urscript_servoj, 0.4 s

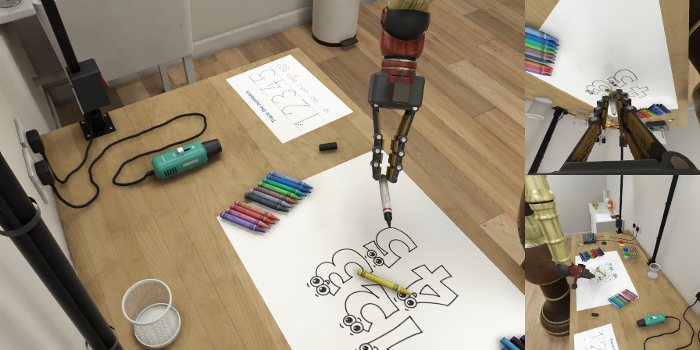R joints 17 43 21 109 -120 -43 0, 457 41 132, -7 64 -77, -97 -22 -10, 15. Torso joints 337. Camera 455 703 835, 24 -62 -74, -95 -31 -4
servoj([0.2967, 0.7509, 0.3633, 1.9089, -2.0947, -0.7474, 0.0046])
rq_move(227)
set_torso([0.337])

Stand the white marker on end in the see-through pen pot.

servoj([0.2178, 0.6067, 0.4193, 1.9205, -1.9408, -0.7646, -0.4728])
rq_move(238)
